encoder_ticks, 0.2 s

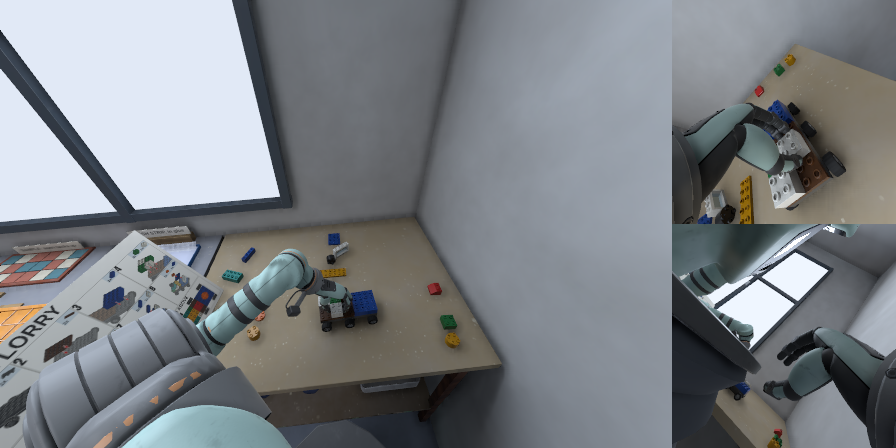R joints -33 33 -11 136 136 -58 -81, 197 -102 157, 29 82 -50, 17 47 87, 35, tips 13 16 104, 18 63 106, 4 64 105. L joints -8 36 6 126 83 -91 1, 340 293 59, 0 -1 -100, -76 66 -1, 26, tips 12 -19 104, 20 -58 105, 5 -59 105. Torso joints 283. Base. Head 40 35. Camera 102 57 623, 58 53 -62, 64 -77 -5
1675,2422,1921,3593,3598,1387,1130,35,13,16,104,18,63,106,4,64,105,1959,2453,2121,3476,2991,1016,2060,26,12,-19,104,20,-58,105,5,-59,105,283,0,0,2048,2503,2447

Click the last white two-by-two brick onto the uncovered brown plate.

1675,2422,1921,3593,3597,1388,1130,35,13,15,104,18,63,106,4,64,105,1959,2452,2121,3475,2990,1017,2058,12,14,-39,98,19,-47,102,5,-50,102,283,0,0,2048,2503,2447
